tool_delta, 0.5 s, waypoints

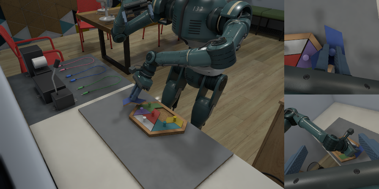R -18 244 945, 18 41 -89, -97 20 -10, 110. L -53 563 789, -48 86 -18, -35 0 94, 13. Base. Camera 653, -1 57 82, 100 2 0

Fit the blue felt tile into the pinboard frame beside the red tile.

R500500500 L462461478464500561487 B500500500
